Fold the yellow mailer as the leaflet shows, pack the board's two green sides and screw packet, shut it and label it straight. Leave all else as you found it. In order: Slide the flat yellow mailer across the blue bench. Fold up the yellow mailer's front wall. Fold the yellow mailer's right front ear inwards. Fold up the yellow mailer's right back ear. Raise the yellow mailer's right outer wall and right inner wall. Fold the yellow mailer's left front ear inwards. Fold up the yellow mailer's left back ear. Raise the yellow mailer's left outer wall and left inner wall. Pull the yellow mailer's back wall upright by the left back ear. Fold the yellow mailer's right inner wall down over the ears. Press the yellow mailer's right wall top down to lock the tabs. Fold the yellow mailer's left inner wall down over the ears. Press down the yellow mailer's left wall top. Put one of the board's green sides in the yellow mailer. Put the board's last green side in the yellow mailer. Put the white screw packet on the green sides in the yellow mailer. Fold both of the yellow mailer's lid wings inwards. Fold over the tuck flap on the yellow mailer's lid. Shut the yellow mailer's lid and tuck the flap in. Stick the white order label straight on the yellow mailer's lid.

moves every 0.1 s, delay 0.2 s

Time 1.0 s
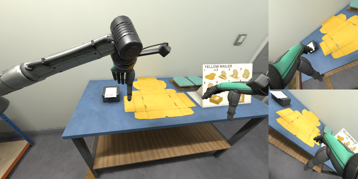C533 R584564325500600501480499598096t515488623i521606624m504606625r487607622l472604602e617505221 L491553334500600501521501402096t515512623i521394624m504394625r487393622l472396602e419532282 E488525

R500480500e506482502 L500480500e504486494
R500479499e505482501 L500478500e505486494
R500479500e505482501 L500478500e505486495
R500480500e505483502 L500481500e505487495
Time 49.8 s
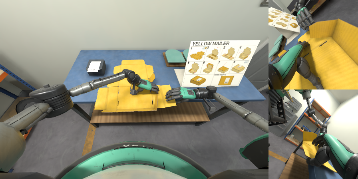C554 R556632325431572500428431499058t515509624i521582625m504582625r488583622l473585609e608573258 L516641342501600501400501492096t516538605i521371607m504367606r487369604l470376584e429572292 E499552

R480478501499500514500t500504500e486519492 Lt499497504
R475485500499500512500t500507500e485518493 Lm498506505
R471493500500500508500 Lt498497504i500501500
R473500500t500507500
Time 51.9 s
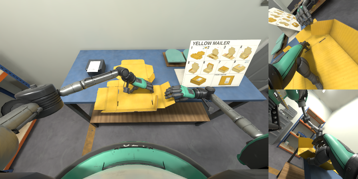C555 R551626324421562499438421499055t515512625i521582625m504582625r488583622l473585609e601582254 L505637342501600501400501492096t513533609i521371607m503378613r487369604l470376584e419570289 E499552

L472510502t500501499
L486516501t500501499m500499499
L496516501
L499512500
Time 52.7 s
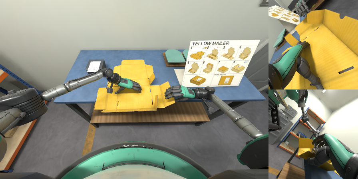C554 R551626324421562499438421498055t515512625i521582625m504582625r488583622l473585609e601582255 L486641345501600501400501492096t515537605i521371607m504368606r487369604l470376584e409570285 E499552

R492507500 Lt499498502
R485511498 Lt499498502
R484504499 Lm499504504
R486492500 Lt498498503m498504504
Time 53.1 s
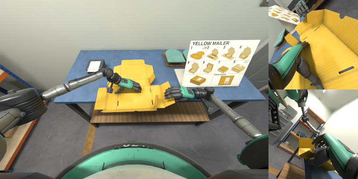C554 R550627324421562499438421498055t515512625i521582625m504582625r488583622l473585609e600582255 L486641344501600501400501492096t516537605i521370607m505368606r487369604l470376584e409569285 E499552

R489482501e509494493
R489478500e511492493 Lm498505504
R487476500t500503499 Lm498505504
R484476501 Lt498497502
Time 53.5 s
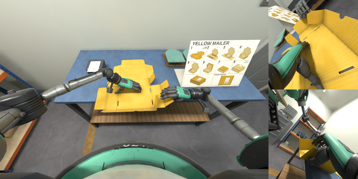C554 R544625323421562499438421498058t515509625i521582625m504582625r488583622l473585609e601582253 L486641344501600501400501492096t516537606i521370607m505368607r487369604l470376584e409569285 E499552

R481477501t500506499
R479478501t500506500 Lm498506504
R476481500500501500500t500506500 Lt497497503m498506505
R473484500500501499500t501506500
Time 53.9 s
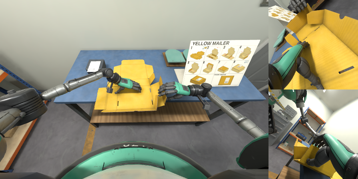C554 R538616323422562499438422498059t515508624i521582625m504582625r488583622l473585609e604580251 L486641344501600501400501492096t516537605i521370607m504368607r487369604l470376584e409569285 E499552

R470489500499500498500e500499502 Lm498507505
R469492501499500497500
R468497501500500497500t501503501
R471501500500500498500 Lt497496503
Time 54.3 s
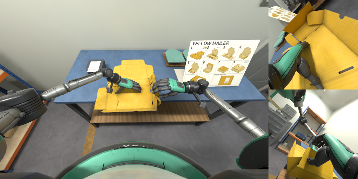C554 R528609322423564499436423499055t515513624i521582625m504582625r488583622l473585609e605580251 L486641344502600501400502492096t515537605i521370607m504368608r487369604l470376584e409570285 E499552

R485500501500500497500t500500501 Lt497496504m498508505
R504495502500500496500
R526491504500500494500t500498500
R541491506500500493500e521477497
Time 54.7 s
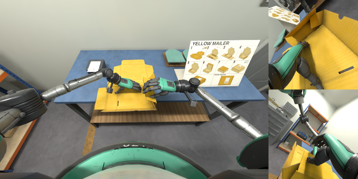C554 R518608322426567499433426499052t515515625i521582625m504582625r488583622l473585609e603581252 L486641344502600501400502492096t515537605i521370607m504368608r487369604l470376584e409570285 E499552

R548498511500500491500t500498500
R546506516500500488500 Lm498509504
R533505517500500486500
R518498515500500484500
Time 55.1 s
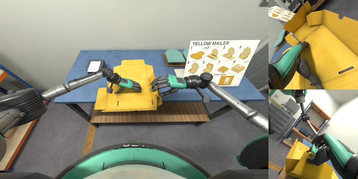C554 R532605324433574499426433499054t515513625i521582625m504582625r488583622l473585609e610573252 L486641344502600501400502492096t515537606i521370607m504368608r487369604l470376584e409569285 E499552

R502489512500500482500 Lm498509505
R491482510500500480500 Lm498510505
R486479509500500480500
R487480508500501481500
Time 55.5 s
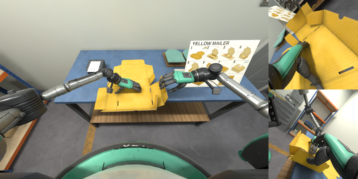C554 R542606329448585500415448499055t515512625i521582625m504582625r488583622l473585609e613567256 L486641344501600501400501492096t515537606i521370607m504368607r487369604l470376584e409569285 E499552

R491488506500501488500 Lt497495504m498510506
hold
Lm498511506
hold
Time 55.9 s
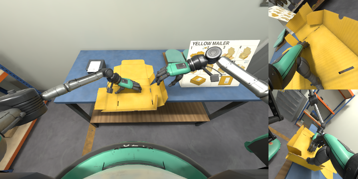C554 R538598332473596500404473499055t515512625i521582625m504582625r488583622l473585609e613562263 L486641344501600501400501492096t515537606i521370607m504369607r487369604l470376584e409569285 E499552

Rt500499500i500501500
Rt500493500i500508499m500503500r500501500
Rt498478498i500523495m500516498r500509499l500504499
Rt498466492i500534490m500531493r500520497l499512496 Lm499512506
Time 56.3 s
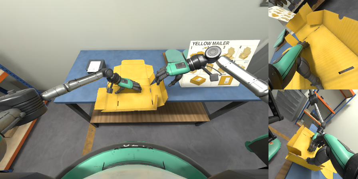C554 R538598332474597500403474499055t515512625i521582625m504582625r488583622l473585609e613562263 L486641344502600501400502492096t515537605i521370607m504369607r487369604l470376584e409570285 E499552

Rt500463485i500539483m500540486r500538488l498524489
Rt500472485m500534485r500538484l497533479
Rt500484489m500520489r500527486l499525483
Rt501494494r500513492
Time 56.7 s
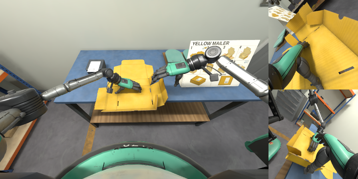C554 R538598332474597500403474499096t514475616i521621613m504617616r488611616l471602603e613562263 L486641344502600501400502492096t515537605i521370607m504369607r487369604l470376584e409570285 E499552

Rt501497496m500502498l499507492 Lm498513507
R497501503500499499500i500501499l499504495 L498508499
R485505510500499495500 L497494499
R472510518500500491500 L493478498499500500500m499513506
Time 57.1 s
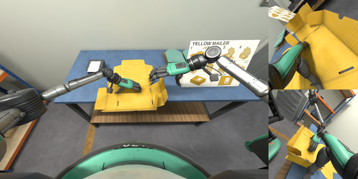C554 R538598332474597500403474499096t515464607i521629608m504630608r487631605l470623586e613562263 L486641344502600501400502492096t515537605i521370607m504369608r487369604l470376584e409570285 E499552

R464513522500500490500 L483465495499500496500t500498501
R466511519500500490500 L471459489500500491500t502503498m501493497
R478506510501500493500 L462459485501500489500m502489495e458484472
R491502503 L460462483501500488500t502503498m502489495e460483469
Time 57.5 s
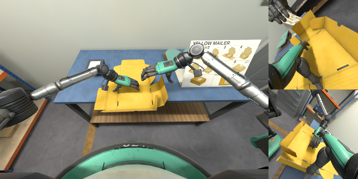C555 R529602337484599499401484499096t515464606i521630607m504630608r488631605l469625584e605566271 L483633342503600501400503492096t512532609i521370607m502382614r487369604l470376584e403567282 E499552

L464466485500500489500
L471473488499500490500
L483484493
L493494497
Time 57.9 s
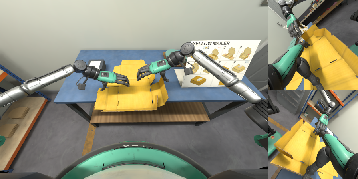C554 R524603340490600500401490499096t515464606i521630607m504630608r488631605l469625584e600567277 L467616336521598503403521492096t515536607i521370607m504370609r487369604l470376584e387560271 E499552

hold
L500500500500500500500
hold
hold
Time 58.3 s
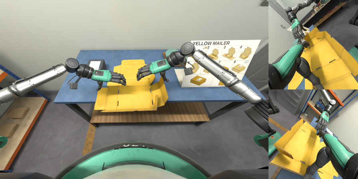C555 R524603340490599500401490499096t515464606i521630607m504630608r488631605l469625584e601567276 L464613335524597502403524492096t515536607i521370607m504370609r487369604l470376584e384558267 E499552

hold
hold
hold
R500499499
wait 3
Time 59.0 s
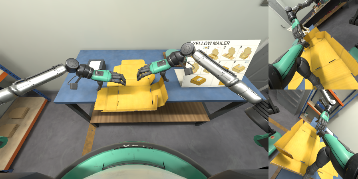C555 R524603340490599500401490499096t515464606i521630607m504630608r488631605l469625584e601567276 L464613335524597502403524492096t515536607i521370607m504370609r487369604l470376584e384558266 E499552

Li500501501m500501500
Lt500496505i498506507m499519506r500509505l500501501
Lt501489510i496511510m500558501r500544511l501520516
Lt500481514i495518513m501578478r501581488l506561517
Lt500481512i496518511m502565462r502577465l509581489
Lt501486507i498514507m502532467r503547456l507563460
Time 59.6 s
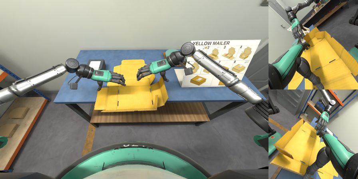C555 R524603340490599500401490499096t515464606i521630607m504630608r488631605l469625584e601567276 L464613335524597502403524492096t515532611i519375612m504391614r487382611l470380589e384558267 E499552

Lt500493503r502514472l504528461
Lm501502494r501503489l500504478
Lm500501496l501500497
Lr500500498l501500498
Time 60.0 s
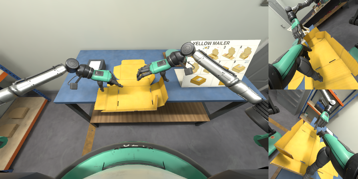C555 R524603340490599500401490499096t515464606i521630607m504630608r488631605l469625584e601567276 L464613335524597502403524492073t516513623i515395624m506455578r490459573l478461567e384558267 E499552

R493505500500500499500 L504499491500500498500t500494502i500505501r500500496l501500498
R480513500500500497500e489503509 L510499476500500494500t500489502i500511501
R468522500500500496500 L509499460501500490500t500489501i500511500
R461527500500500494500 L502500450501500487500t500489500
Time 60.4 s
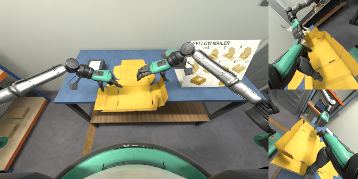C555 R523603340490599500401490499096t515464606i521630607m504630608r488631605l469625584e600567277 L464613334524597502403524492071t515513623i515397625m506456574r490460569l479461562e384558266 E499552

R463535500500500495500 L494501445501500484500t500491496i500507491
R472542500501500496500 L489502444501500482500t500490491i501511484
R483549500 L487507450501500482500t501487483i501511483e486481465
R491552500 L489516459501500482500i500503492
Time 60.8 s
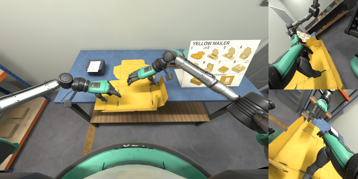C555 R509615340497600500400497499096t515464606i521630607m504630608r488631605l469625584e590571283 L467613315541591504409541493048t515497624i515412624m506456574r490460566l479461560e376555252 E499552

R496546500 L492526478501500482500t500496491i500502496
R498534500 L494534500501500483500t499500500i500501500e515543492
R499523500 L497530519501500488500t499495501i501507497m500500498r500500498l500499498e523552498
R500518500 L498518530t500498500i500501500m500500501r500499500l500500499e523543504
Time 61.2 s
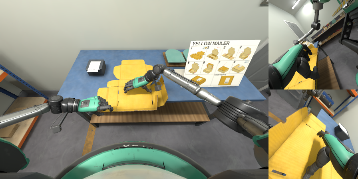C554 R504635340499600500400499499096t515464606i521630607m504630608r488631605l469625584e583578282 L463618298562578505422563494031t516485608i516421609m506456574r490460566l479461560e373553241 E499552

R500512499500500500500 L500505536500500499500t501492497i501505498m500500499r500500498l500500498e521531511
R501512498 L501502538t500501497i500497500m500500501r500500501l500500501e519524517
L505501539
Rt500502502m500497503 L511500538t499504499
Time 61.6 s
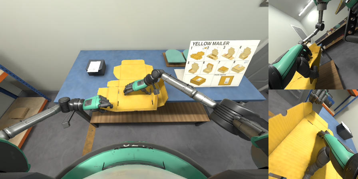C554 R503641341499600501400499499096t515463605i521630607m504632606r488631605l469625584e581579282 L463626309571570506430571494026t516482608i516425608m506457574r490460565l479461559e382571242 E499552

L519500533t499503499
Rt500502503m499496504 L526500528t499502499
Ri501499501 L532500519
Rm499495505 L535500511t498501499
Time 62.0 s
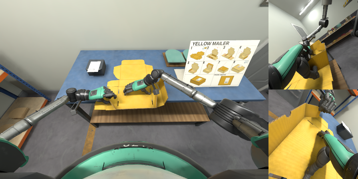C554 R503641341499600501400499499096t515463605i521630607m504633606r488631605l469625584e581579282 L466627322571570506430571494028t517483606i516423607m506456574r490460566l478461560e390578252 E499552

Rt499503504 L535500502e510506508
L532500495
Rm499494505 L526500490t499500499
L521500486500500500500
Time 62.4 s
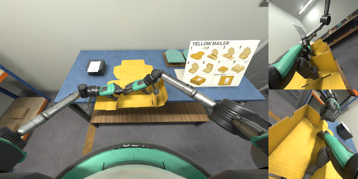C554 R503641341499600501400499499096t516463605i521630607m504632607r488631605l469625584e581579282 L479627328571571506430571494029t516484607i516423607m506456574r490460566l478461560e396582257 E499552

Rt499504504m499493505 L512500490
L501500499t500501499
Rt498504504 L484501509t501501499
Rm499492505 L465501517
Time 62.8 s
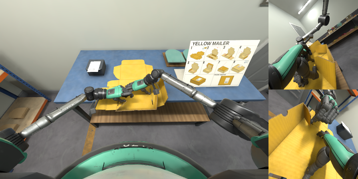C554 R503641341499600501400499499096t516463605i521630607m504632607r488631605l469625584e581579282 L489626324570571506430571494028t515483607i516423607m506456574r490460566l478461560e397583256 E499552

L453501515e488489500
L448500505499499502500t501501500
Rt498505504m498491505 L455497504499497506500t501500500
Ri499500500 L467493514498493512500
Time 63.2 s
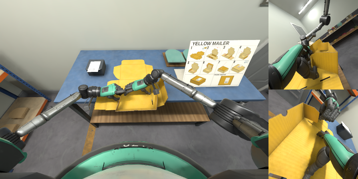C554 R503641341498600501400499499096t515463605i521630607m504632607r488631605l469625584e581579282 L478626327570571506430571494028t516483606i516423607m506456574r490460566l478461560e395581256 E499552

L477491526497491515500
Rm499491506 L481492531496490517500
Rm499490506 L482497536496490517500
L483504541496490517500
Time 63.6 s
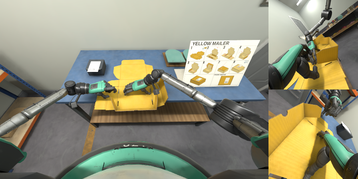C554 R503641341498600501400498499096t515463605i521630607m504632607r488631605l469625584e581579282 L462624332559580510421560487028t516483607i516423607m506456574r490460566l478461560e387573255 E499552

L485512547495490517500e511492532
Rm499489506 L487519551495490517500e518494538
L488520551495491516500
L489519546496492514500
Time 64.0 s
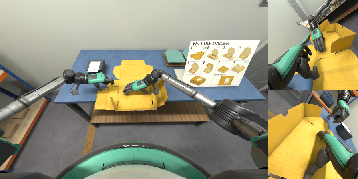C554 R503641341498600502400498499096t515463605i521630607m504632607r488631605l469625584e581579282 L455626348537592511412538471028t516483607i516423607m506456574r490460566l478461560e388568264 E499552

Rm500489506 L492514534497494511500
Rm500488506
L499503505
R502511499
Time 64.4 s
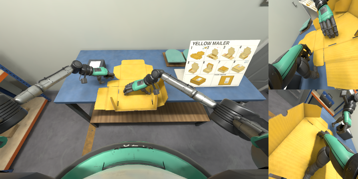C554 R503641341498600501400498499096t515463605i521630607m504632607r488631605l469625584e581579282 L449633366517598507411519460028t516483607i516423607m506456574r490460566l478461560e398567278 E499552

hold
Rm499487507 L500505501
L500511501499500502500
L501516500498500503500
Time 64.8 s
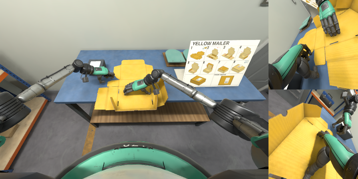C554 R503641341498600501400498499096t515463605i521630607m504632607r488631605l469625584e581579282 L449633367516598508410517459028t516483607i516423607m506456574r490460566l478461560e399567279 E499552

L501518501498500504500
Rt498506505 L500515501
Rm500486507
hold
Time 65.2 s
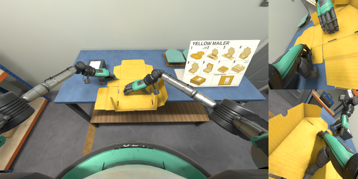C554 R503641341498600501400498499096t515463605i521630607m504632607r488631605l469625584e581579282 L449639366512599506410513459028t516483607i516423607m506456574r490460566l478461560e401568280 E499552

Lt499501500
Ri501500500
Rm500485507 L502503501
L507503502
L511503502
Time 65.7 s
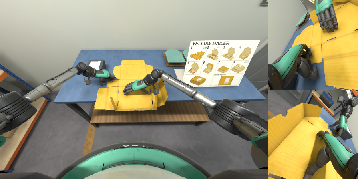C554 R503641341498600501400498499096t515463605i521630607m504632608r488631605l469625584e581579282 L449640366511599506410513459028t516483606i516423607m506456574r490460566l478461560e402569281 E499552

L513503502
L510503501
Rt499506506m500484508
hold
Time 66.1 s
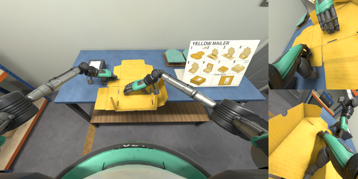C554 R503641341498600501400498499096t515463605i521630607m504631608r488631605l469625584e581579282 L452640367511599506410512458030t515484607i516423607m506456574r490460566l478461560e403569282 E499552

Lt502499500
hold
Rm500484507 L504501501t503498499
L503496501
L503491501t503497499
Rt498507505 L505486501
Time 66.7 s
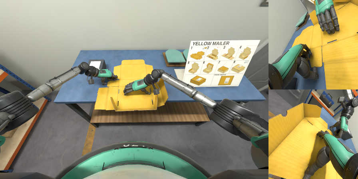C554 R503641341498600501400498499096t515463605i521630607m504631608r488631605l469625584e581579282 L453640367511599506410512459030t515485607i516423607m506456574r490460566l478461560e403569282 E499552

Rm499484507 L507484500500500498500e493492500
L509483501t503497499
L512483501
Rt498507506 L515482501500500499500
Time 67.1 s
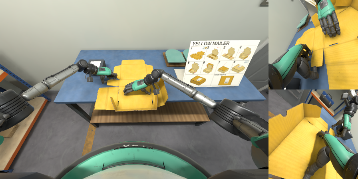C554 R503641341498600501400498499096t515463605i521630607m504631608r488631605l469625584e581579282 L453634367512599506410513459029t515484607i516423607m506456574r490460566l478461560e401567281 E499552

L518483501500500498500
Rm500484507 L521485501500500498500
L524487501500500498500t504497498
L527490501500500498500
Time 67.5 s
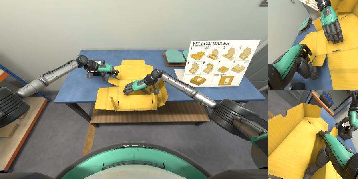C554 R503641341498600501400498499096t515463605i521630607m504630608r488631605l469625584e581580282 L457626367513599506410515459029t515483607i516423607m506456574r490460566l478461560e399564282 E499552

L529494501500500498500
Rt499507506 L530499500t502501500
L531505501500500499500t501503501
L533512501t501504501
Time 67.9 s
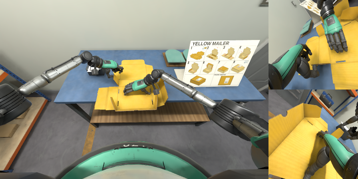C554 R503641341498600501400498499096t514463605i521630607m504630608r488631605l469625584e581580282 L467620368515599507410517459024t518479605i516423607m506456574r490460566l478461560e400563284 E499552

L534520501t500506502e519507509
L535519503
Rm499486507 L533523503t499503501
Rm499487507 L529528502t499502500
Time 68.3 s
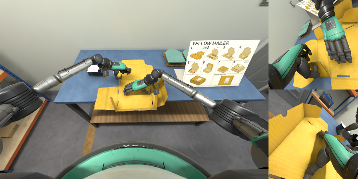C554 R503641341498600501400498499096t515463605i521630607m504629608r488631605l469625584e581579282 L480625368515599507410517459028t518483606i516423607m506456574r490460566l478461560e407565287 E499552

L514518501t499501500
L493493501t499500500
Rm499488507 L471477501t499500500
L455477500
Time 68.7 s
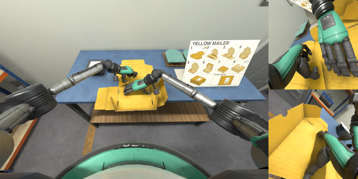C554 R503641341497600501400497499096t515463605i521630607m504629609r488631605l469625584e581579282 L489633368516599507410517459030t517485607i516423607m506456574r490460566l478461560e415569290 E499552

Rt499507506m499489507 L451488500t499499499e470491486
Rm499489506 L454500500e477495487
Rm499490506 L467505501e487498491
L483505501
